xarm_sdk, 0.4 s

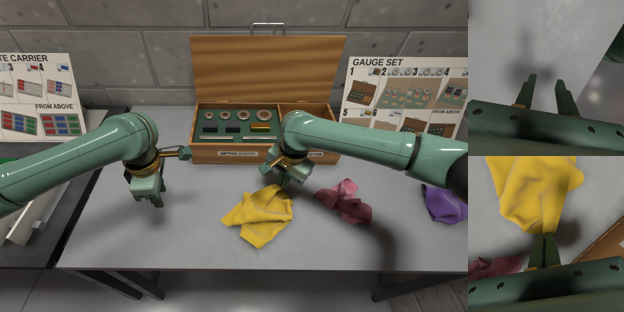R 476 -140 65, 1 0 -100, 67 75 1, 2. L 406 183 117, 0 1 -100, -100 -8 0, 33. Base. Head 0 50. Camera 126 0 603, 64 0 -77, 0 -100 0
right.set_servo_cartesian([476.3, -140.3, 65.2, 179.6, 0.2, 138.3])
right.set_gripper_position(16)
left.set_servo_cartesian([405.8, 183.0, 117.2, 179.8, 0.4, -85.5])
left.set_gripper_position(256)
base.move(0.0, 0.0, 0.0)
head.move(-0.1, 50.0)

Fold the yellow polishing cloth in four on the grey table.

right.set_servo_cartesian([469.7, -160.0, 72.5, 179.7, 0.0, 133.0])
right.set_gripper_position(37)
left.set_servo_cartesian([405.6, 137.1, 112.1, 179.5, 0.0, -102.2])
base.move(-0.1, 0.0, 0.0)
